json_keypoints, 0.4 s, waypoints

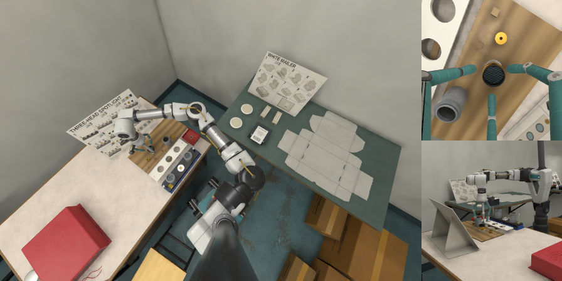R 630 47 84, -1 0 -100, 99 14 -1, 60, tips 0 -37 200, 31 18 200, -31 18 200. Base. Camera 133 -43 987, 25 -25 -93, -70 -71 0
{"arm": {"points": [631.0, 47.4, 204.0, 590.2, 41.9, 84.4, 669.4, 52.7, 83.6], "thumb": [0.0, -36.6, 199.7], "index": [31.3, 18.2, 199.7], "middle": [-31.3, 18.3, 199.7]}, "base": [0.0, 0.0, 0.000]}

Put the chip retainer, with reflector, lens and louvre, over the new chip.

{"arm": {"points": [635.4, 47.0, 140.6, 595.6, 41.8, 20.6, 675.2, 52.0, 20.6], "thumb": [0.0, -36.7, 199.7], "index": [31.4, 18.4, 199.7], "middle": [-31.5, 18.5, 199.7]}, "base": [0.0, -0.1, 0.000]}
